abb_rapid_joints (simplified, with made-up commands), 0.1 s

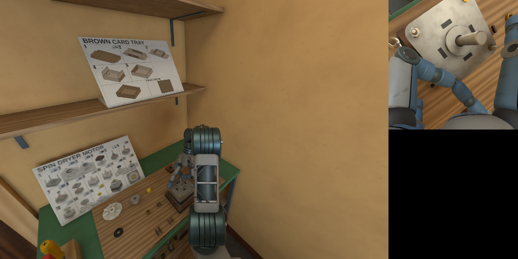R joints -2 24 26 99 -42 70 -18, 545 -9 98, -22 34 -92, 84 54 0, 1, tips 0 -10 128, 106 0 152, 0 10 128, -101 0 154. Torso joints 580. Base. Camera 24 129 728, 80 -33 -50, -38 -93 0
MoveAbsJ [-1.7,24.2,25.7,99.4,-41.5,69.8,-17.6], v10, fine, tool0;
g_MoveTo 1.4;
Set_thumb [0.0,-9.9,127.9];
Set_index [105.8,0.0,152.0];
Set_middle [0.0,10.4,128.4];
Set_ring [-101.1,0.0,154.2];
Set_torso [580.4];
Set_base [0.0,0.0,0.0];

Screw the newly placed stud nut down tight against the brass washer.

MoveAbsJ [-2.1,26.5,23.8,102.4,-41.6,66.5,-11.7], v150, fine, tool0;
g_MoveTo 0.0;
Set_thumb [0.0,5.0,111.7];
Set_index [102.8,0.0,154.0];
Set_middle [0.0,-10.4,101.5];
Set_ring [-98.0,0.0,155.9];
